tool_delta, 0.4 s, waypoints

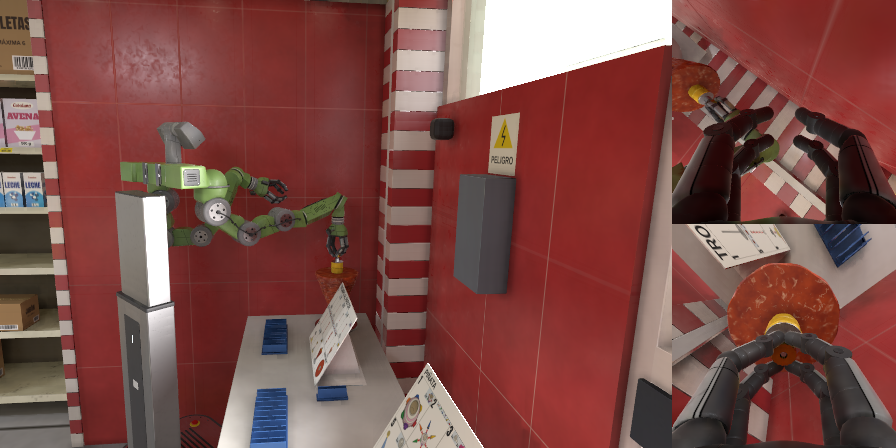R 14 502 2024, 0 100 0, -86 0 52, 0, tips 20 -6 145, 18 8 146, -18 8 145, -18 -8 146. L -254 226 2094, 82 35 45, 2 -81 59, 23, tips 19 19 146, 18 -20 147, -18 -20 147, -18 20 147. Base. Camera 864, 0 17 98, 100 -1 0

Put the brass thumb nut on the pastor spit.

R501499500500500598500t499508496i500487493m500487494r500515493 L500499500500500500501t500500501i500500500m500499500r500500500 B500500500
